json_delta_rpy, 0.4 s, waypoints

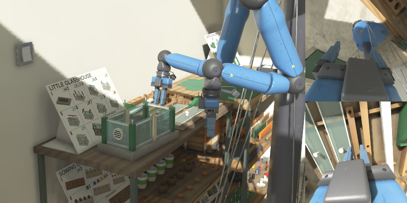R 436 -375 70, 11 23 -97, 91 -42 0, 24. L 212 251 155, 0 0 -100, 0 -100 0, 94. Base. Camera 302 1917 734, 7 -96 -28, -100 -7 1

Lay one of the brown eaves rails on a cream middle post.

{"right": {"position": {"x": 0.0, "y": -1.7, "z": -37.5}, "rotation": {"roll": 0.1, "pitch": 0.0, "yaw": 0.0}}, "left": {"position": {"x": -0.2, "y": -0.2, "z": 0.1}}, "base": {"forward": -0.2, "left": 0.0, "turn_left": 0.0}}
